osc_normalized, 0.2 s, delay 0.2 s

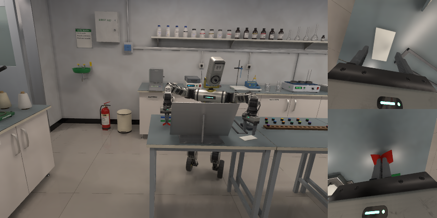R 585 -267 33, 0 0 -100, 35 -94 0, 4. L 596 353 59, 0 0 -100, -75 -66 0, 76. Base. Camera 2043 230 605, -90 -32 -29, -35 94 3

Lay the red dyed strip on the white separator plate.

[-0.139, 0.183, 0.140, 0.000, 0.000, 0.000, 1.00, 0.000, 0.000, 0.000, 0.000, 0.000, 0.000, -0.38, 0.000, 0.000, 0.000]
